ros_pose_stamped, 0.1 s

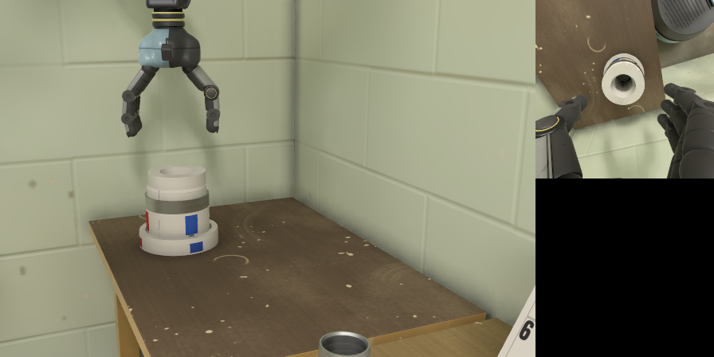R 699 4 1022, 1 1 -100, -68 73 0, 126, tips 0 -76 176, 30 73 178, 0 74 178, -30 74 178. Camera -85 -903 1206, 74 63 -24, 65 -76 0
pose: {position: {x: 0.6988, y: 0.0042, z: 1.0216}, orientation: {x: -0.367, y: 0.930, z: 0.001, w: 0.005}}
gripper: {position: 0.1262}
thumb: {thumb_x: 0.0000, thumb_y: -0.0757, thumb_z: 0.1757}
index: {index_x: 0.0303, index_y: 0.0731, index_z: 0.1781}
middle: {middle_x: 0.0000, middle_y: 0.0738, middle_z: 0.1782}
ring: {ring_x: -0.0303, ring_y: 0.0736, ring_z: 0.1781}

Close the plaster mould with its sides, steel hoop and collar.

finished: true
